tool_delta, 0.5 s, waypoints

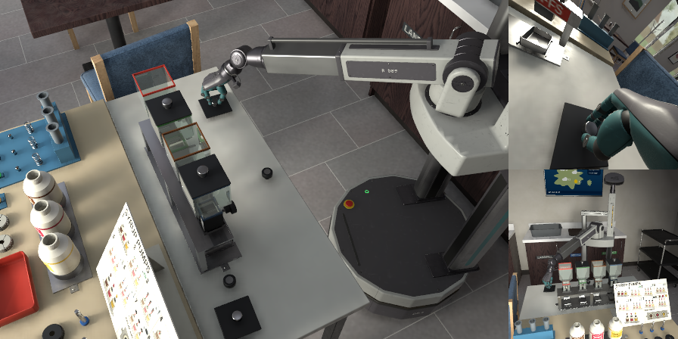R -159 1286 1286, 1 100 -1, -100 1 5, 19, tips 16 29 122, 22 63 123, 6 63 122, -8 30 72, -16 31 63. Base. Camera 1322, -1 80 60, 100 1 0

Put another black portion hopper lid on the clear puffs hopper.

R502501457500500500486t499507498i502496499m500500500r500498493l500499495 B500500500
